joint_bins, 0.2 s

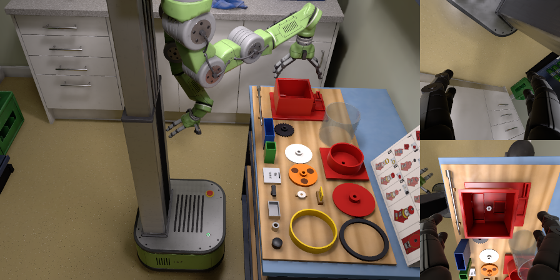R joints -40 18 65 15 41 -121 81, 486 142 1020, 0 -1 -100, 100 2 0, 126, tips 18 -88 137, 18 87 138, -18 88 138, -18 -88 138. L joints -3 -31 20 39 147 66 -152, -2 258 591, -44 24 -87, -80 -55 25, 126, tips 18 74 147, 18 -74 147, -18 -74 147, -18 74 147. Torso joints 825. Base. Camera 160 -1186 1939, -1 71 -70, 100 3 1

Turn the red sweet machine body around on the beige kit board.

125 128 125 128 125 133 130 255 128 128 128 128 128 128 128 128 128 128 128 128 127 128 128 128 128 128 128 255 128 128 128 128 128 128 128 128 128 128 128 128 128 128 128 128
